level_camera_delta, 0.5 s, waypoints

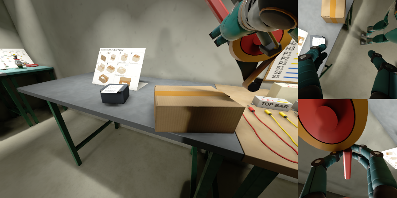R 219 -57 338, 34 -1 94, -68 69 26, 16, tips 0 -17 145, 12 16 146, -12 16 146. L -243 -153 232, 40 92 4, -2 5 -100, 104, tips 0 62 146, 12 -59 147, -12 -60 147. Base. Head 2 25. Camera 258, 0 43 90, 100 0 0

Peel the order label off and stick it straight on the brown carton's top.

R634495494486520503485t500523490i500478490m500478490 L500500500500500500501t500499500i500500500m500499500 B500500500
